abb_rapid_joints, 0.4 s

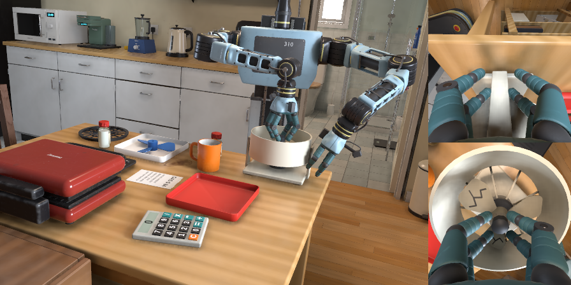R joints 90 6 -97 81 91 -83 -47, 455 45 134, 0 0 -100, -53 85 0, 21, tips 18 -19 131, 19 19 131, -19 19 131, -19 -18 131. L joints 82 50 -105 89 111 -59 -163, 480 168 51, -9 -43 -90, 98 -22 0, 45, tips 19 31 131, 19 -30 131, -19 -21 131, -19 21 131. Torso joints 655. Base. Camera 1735 33 498, -94 -15 -30, -18 98 6
T_ROB_R: MoveAbsJ [90.2,6.4,-96.9,81.2,91.1,-83.2,-47.0], vmax, fine, tool0;
T_ROB_R: g_MoveTo 21.3;
T_ROB_R: Set_thumb [18.4,-18.9,131.2];
T_ROB_R: Set_index [18.6,18.6,131.3];
T_ROB_R: Set_middle [-18.6,18.9,131.0];
T_ROB_R: Set_ring [-18.6,-18.5,131.0];
T_ROB_L: MoveAbsJ [82.4,49.5,-104.9,89.2,111.4,-58.9,-163.1], vmax, fine, tool0;
T_ROB_L: g_MoveTo 44.7;
T_ROB_L: Set_thumb [18.6,30.6,131.2];
T_ROB_L: Set_index [18.6,-30.3,131.1];
T_ROB_L: Set_middle [-18.6,-21.0,130.8];
T_ROB_L: Set_ring [-18.6,21.4,130.9];
Set_torso [655.3];
Set_base [0.0,0.0,0.0];

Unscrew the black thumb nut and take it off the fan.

T_ROB_R: MoveAbsJ [90.5,6.5,-97.3,81.3,91.5,-82.8,18.7], vmax, fine, tool0;
T_ROB_R: g_MoveTo 21.2;
T_ROB_R: Set_thumb [18.3,-19.0,131.1];
T_ROB_R: Set_index [18.6,19.1,131.1];
T_ROB_R: Set_middle [-18.6,19.3,130.7];
T_ROB_R: Set_ring [-18.6,-18.9,130.9];
T_ROB_L: MoveAbsJ [82.3,49.5,-105.0,89.0,111.3,-59.0,-163.2], vmax, fine, tool0;
T_ROB_L: g_MoveTo 45.3;
T_ROB_L: Set_thumb [18.6,30.6,130.8];
T_ROB_L: Set_index [18.6,-30.9,131.4];
T_ROB_L: Set_middle [-18.6,0.5,123.1];
T_ROB_L: Set_ring [-18.6,0.8,123.2];
Set_base [-0.1,0.1,0.0];
